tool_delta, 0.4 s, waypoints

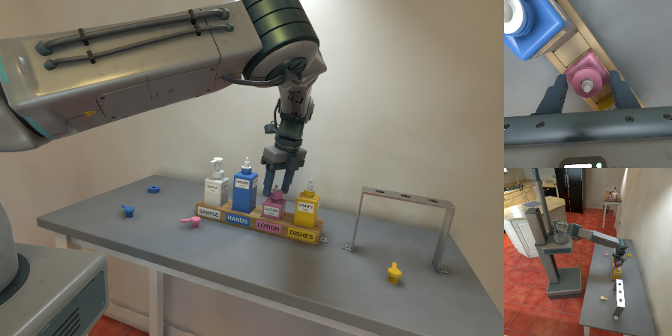R 85 255 751, -11 98 14, 80 0 59, 54. Base. Camera 367, 2 26 97, 100 -8 0

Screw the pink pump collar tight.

R499501501510484410500 B500500500
